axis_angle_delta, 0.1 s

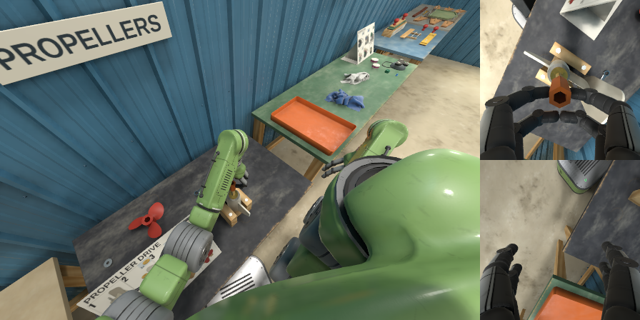R 247 -565 338, 0 0 -100, 67 74 0, 126, tips 18 -74 147, 18 74 147, -18 74 147, -18 -74 147. L 426 -144 301, 0 3 -100, 64 77 2, 21, tips 18 18 131, 18 -19 130, -18 -8 126, -18 8 126. Base. Camera 100 -33 936, 54 -24 -81, -40 -92 0

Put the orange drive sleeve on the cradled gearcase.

right position: 0.0 0.0 0.0; rotation: 0.91 0.35 0.23 0.1
left position: 0.0 -0.1 -0.6; gripper: 0.6; thumb: 0.0 -0.8 -0.4; index: 0.1 1.2 -0.5; middle: 0.0 0.0 0.0; ring: 0.0 0.0 0.0
base: 0.0 0.0 0.0
